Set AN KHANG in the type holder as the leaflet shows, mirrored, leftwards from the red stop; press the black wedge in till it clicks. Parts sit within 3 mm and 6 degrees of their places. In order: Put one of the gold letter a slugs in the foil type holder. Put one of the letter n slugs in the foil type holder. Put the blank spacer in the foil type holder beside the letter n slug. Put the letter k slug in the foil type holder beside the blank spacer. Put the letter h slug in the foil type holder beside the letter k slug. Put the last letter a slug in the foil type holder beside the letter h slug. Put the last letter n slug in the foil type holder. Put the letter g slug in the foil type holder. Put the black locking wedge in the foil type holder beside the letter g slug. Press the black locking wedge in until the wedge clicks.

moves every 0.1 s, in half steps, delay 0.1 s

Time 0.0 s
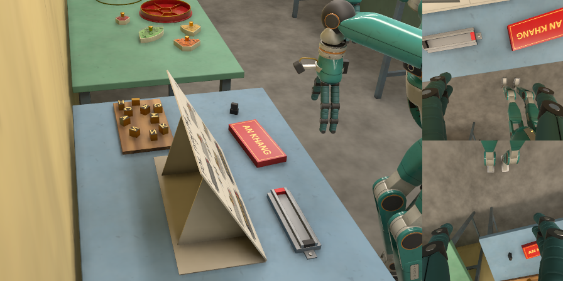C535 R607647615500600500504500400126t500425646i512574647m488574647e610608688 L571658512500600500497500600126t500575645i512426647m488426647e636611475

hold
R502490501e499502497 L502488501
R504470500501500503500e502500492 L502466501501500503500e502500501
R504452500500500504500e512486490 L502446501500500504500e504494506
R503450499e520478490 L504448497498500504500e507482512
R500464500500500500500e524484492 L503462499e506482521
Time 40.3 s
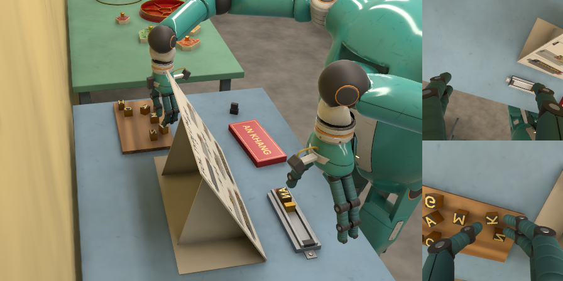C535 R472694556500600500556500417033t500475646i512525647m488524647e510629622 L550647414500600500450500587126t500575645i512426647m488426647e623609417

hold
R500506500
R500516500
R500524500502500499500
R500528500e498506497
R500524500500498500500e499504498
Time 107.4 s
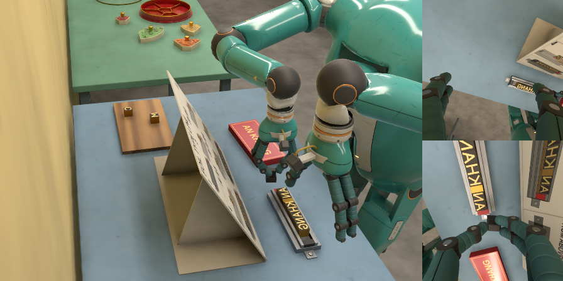C535 R546688486500600500401500485013t500485646i512512645m488518647e519640555 L549647414500600500451500587126t500575645i512426647m488426647e622609417

R542500388500492500500t500508497i500497499m500489496
R541500389498492501500t500509496m500488495
R539500393496492501500
R535500408497492500500t500509497m500487496
R526502427498494501500
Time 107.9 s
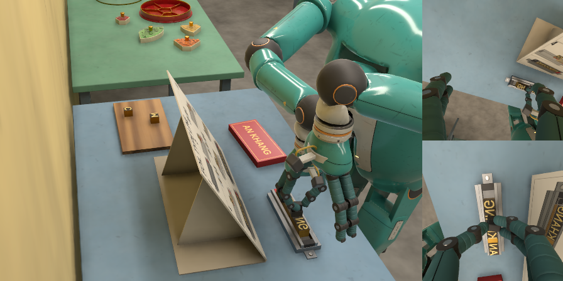C535 R557688457500600501403501477011t500486645i512509644m488518647e541634530 L549647414500600500451500587126t500575645i512426647m488426647e622609417

R516508454498496501500
R506514478
R501510492t500507498m500487496
Rt500505498i500501500m500489496
hold
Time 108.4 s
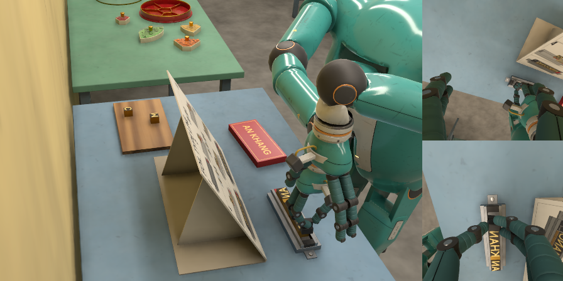C535 R560690451500600501403500475012t500485646i512509644m488518647e550633525 L549647415500600500451500587126t500575645i512426647m488426647e622609417

R498500501498500501500t500503499i500503501m500492497
hold
hold
R502500499499498498500t500505498
R503502498499486498500
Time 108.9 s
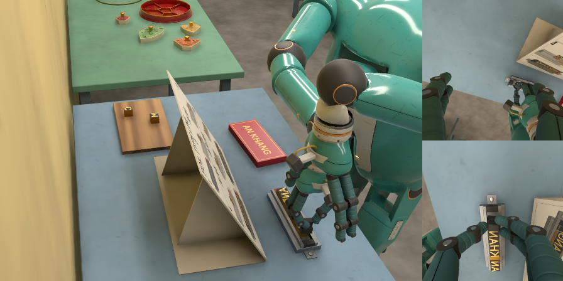C535 R560690451500600500403500475014t500484646i512512645m488518647e549633525 L549647414500600500451500587126t500575645i512426647m488426647e622609417

R503504498499474498500
R502506499500480500500
R500510500
R500512500
R501510502
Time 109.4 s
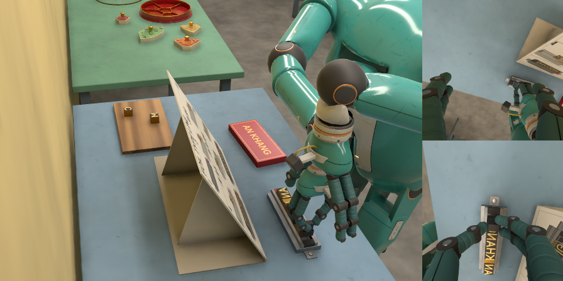C535 R560693450500600500407500463014t500484646i512512645m488518647e550634525 L549647414500600500451500587126t500575645i512426647m488426647e622609417

R500510503
R498512501e498498501
R500512500
R500510500
R501512502
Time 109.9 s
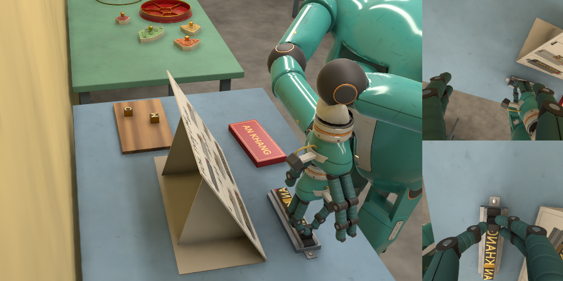C535 R560696451500600500407500463014t500484646i512512645m488518647e549635525 L549647414500600500451500587126t500575645i512426647m488426647e622609417

R500512500
R500510500
R500500500t500505498
Rt500507498i500499500m500491498
hold
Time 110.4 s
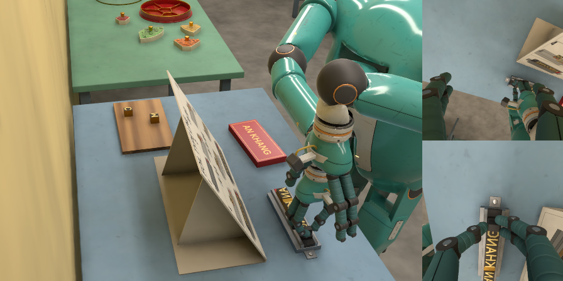C535 R560697451500600500407500463013t500484646i512512645m488518647e550635525 L549647414500600500451500587126t500575645i512426647m488426647e622609417

hold
Rt500506498m500490497
hold
Rm500491497
Rt500503499m500496499
Rt500499500m500501500
Rt500498500i500502500m500502500
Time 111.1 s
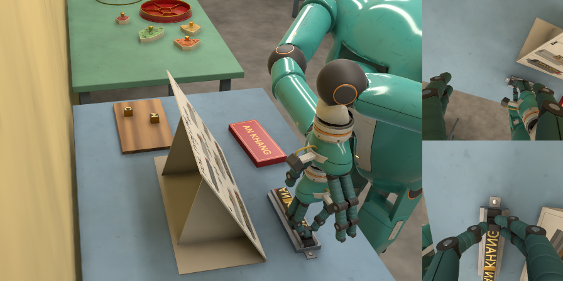C535 R560696451500600500407500463013t500485646i512511645m488518647e550635525 L549647414500600500451500587126t500575645i512426647m488426647e622609417

Rt500497500i500504500m500503500
Rt500496500i500505500m500504500
Rt500494500i500507501m500505500
Ri500507501m500501500
hold
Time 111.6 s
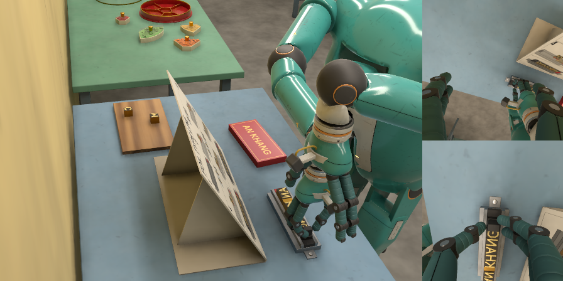C535 R560697451500600500407500463025t500479646i512517646m488524647e550635525 L549647414500600500451500587126t500575645i512426647m488426647e622609417

hold
hold
R500492500
R500480500502500499500
R488478497i500501501
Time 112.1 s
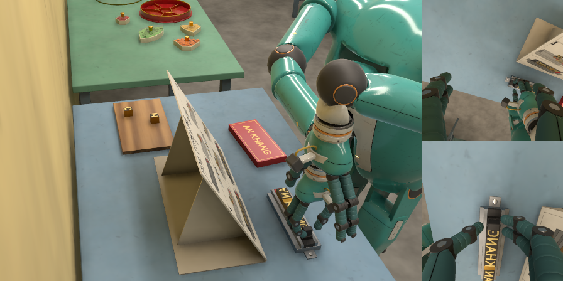C535 R560695451500600500407501463028t500477646i512521646m488523647e550634525 L549647414500600500451500587126t500575645i512426647m488426647e622609417

R473484490
R470496490i500501500
R477508492
R486514495
R494512499
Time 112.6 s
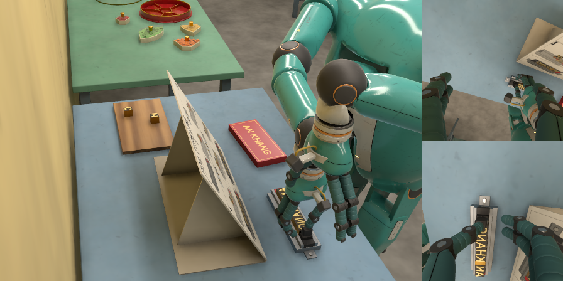C535 R554693449501600501407501463029t500476646i512522646m488523647e553632523 L549647415500600500451500587126t500575645i512426647m488426647e622609417

R497516500
R496518498
R496518498
Rt500501500
hold
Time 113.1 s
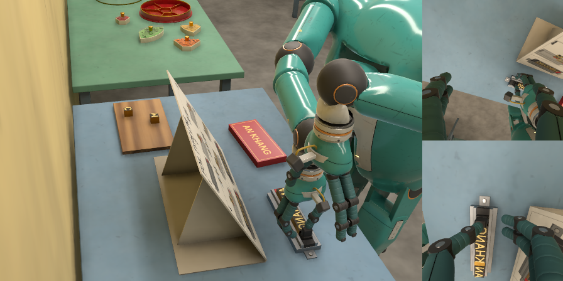C535 R555694449502600501407502462029t500476645i512522646m488523647e553633523 L549647415500600500451500587126t500575645i512426647m488426647e622609417

Rt500501501
Rt500499501i500502500m500502499
R494510499497500507500t500490501i500510500m500510499
R496500498497500510500t500488501
R500478500t500487501m500507500
R506452501t500489501
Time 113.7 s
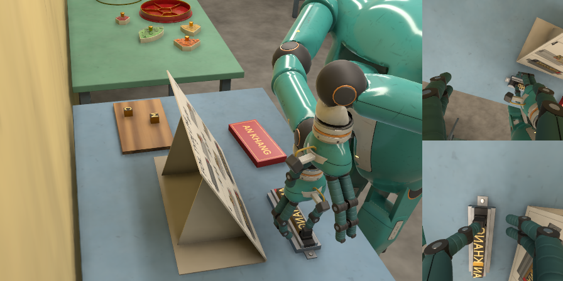C535 R554692449499600500407499462047t500467645i512531646m488531646e551632524 L549648414500600500451500587126t500575645i512426647m488426647e622609417

R514430502t500498500
R527422507t500503500
R536426509
R536436509e496464501
R530452508
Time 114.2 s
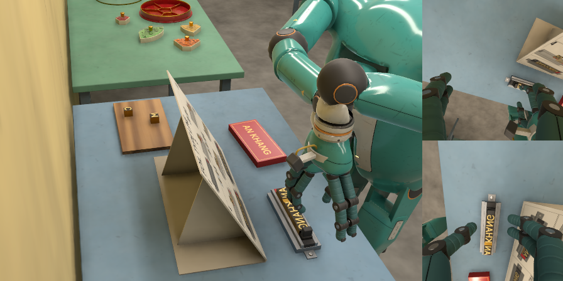C535 R561673450498600499407498462049t500466646i512532646m488532646e549623524 L549647414500600500451500587126t500575645i512426647m488426647e622609417

R521470505
R511486502
hold
R500500500
hold
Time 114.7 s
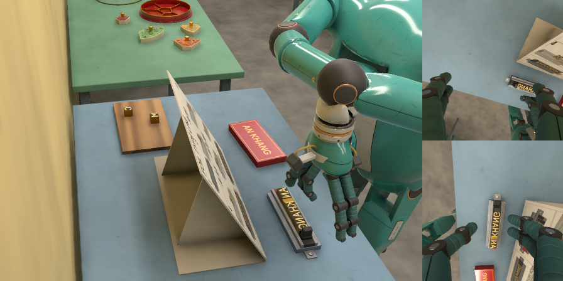C535 R564669451498600499407498462049t500466646i512532646m488532646e549620524 L549647414500600500451500587126t500575645i512426647m488426647e622609417

hold
hold
hold
hold
hold
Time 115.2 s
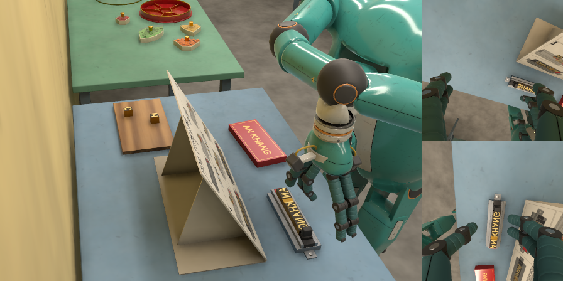C535 R564669451498600500407498462049t500466646i512532646m488532646e549620524 L549647414500600500451500587126t500575645i512426647m488426647e622609417

done
